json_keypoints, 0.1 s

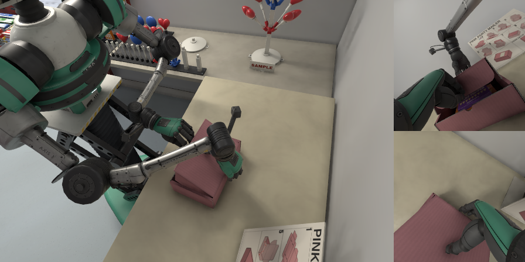R 510 -43 101, -58 22 -78, 81 1 -59, 93, tips 16 -6 124, 21 101 126, 4 104 125, -12 104 122, -28 102 104. L 395 -33 109, 64 -11 -76, -76 7 -64, 0, tips 14 -42 124, 21 -52 125, 4 -48 123, -13 -50 121, -28 -53 109. Base. Camera 642 -407 773, -29 54 -79, 93 34 -11
{"right": {"points": [579.9, -69.0, 195.2, 464.7, -43.2, 134.7, 555.9, -42.2, 67.5], "thumb": [15.9, -6.1, 123.7], "index": [21.1, 100.5, 125.9], "middle": [4.2, 103.8, 125.2], "ring": [-12.5, 104.0, 122.1], "little": [-27.9, 101.9, 103.7]}, "left": {"points": [318.9, -20.4, 200.7, 387.7, -32.7, 102.6, 402.9, -34.0, 115.5], "thumb": [14.4, -41.7, 124.1], "index": [21.0, -51.6, 125.2], "middle": [4.3, -48.2, 123.3], "ring": [-12.6, -50.1, 121.1], "little": [-27.5, -52.9, 108.7]}, "base": [0.0, 0.0, 0.000]}

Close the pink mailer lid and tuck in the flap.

{"right": {"points": [570.5, -67.6, 192.3, 460.0, -41.6, 123.9, 554.6, -42.2, 63.3], "thumb": [17.5, -5.5, 123.9], "index": [21.0, 103.9, 124.3], "middle": [4.3, 103.1, 125.0], "ring": [-12.4, 104.2, 122.0], "little": [-28.3, 103.3, 103.3]}, "left": {"points": [316.5, -19.2, 195.2, 384.8, -31.4, 96.8, 400.1, -32.8, 109.6], "thumb": [15.0, -46.4, 122.1], "index": [20.7, -49.4, 124.4], "middle": [4.1, -51.5, 124.6], "ring": [-12.6, -50.3, 121.2], "little": [-27.5, -53.0, 108.7]}, "base": [0.1, 0.1, 0.000]}
